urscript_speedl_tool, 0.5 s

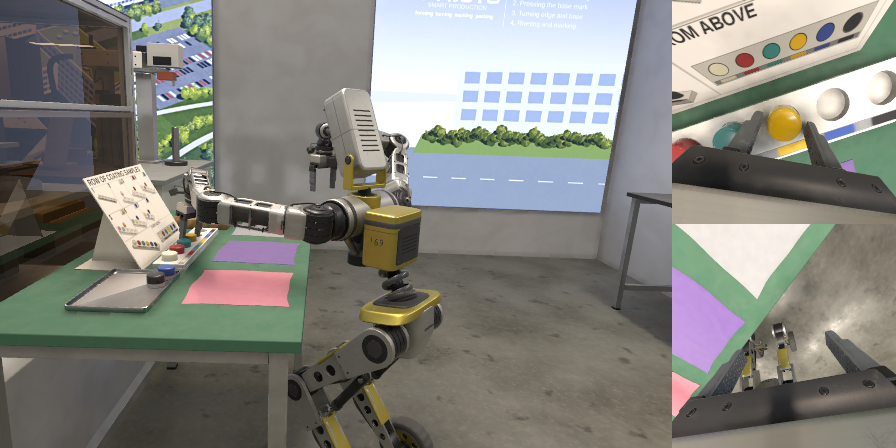R -38 256 1770, 0 100 0, 59 0 81, 110. L -487 417 1578, -18 98 10, 49 0 87, 58. Base. Camera 460, 1 22 98, 100 -5 0

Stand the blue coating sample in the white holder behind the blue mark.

speedl(in_tool([0.000, 0.000, 0.000, 0.00, 0.00, 0.00]), a=5) # right
rq_move(0) # right
speedl(in_tool([-0.014, -0.045, -0.090, 0.04, -0.02, -0.20]), a=5) # left
rq_move(120) # left
set_base([0.000, 0.000, 0.000])
